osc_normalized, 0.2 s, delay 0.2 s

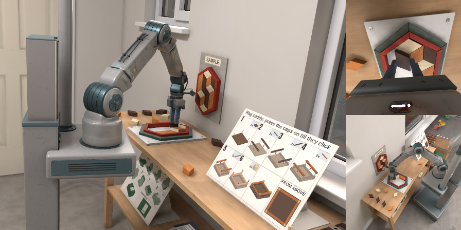R 460 416 66, 0 1 -100, 22 -98 -1, 38. Base. Camera -51 -1260 585, 28 92 -27, 96 -26 9

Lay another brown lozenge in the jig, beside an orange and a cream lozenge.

[0.013, -0.004, -0.029, 0.000, 0.000, 0.000, 0.47, 0.000, 0.000, 0.000]
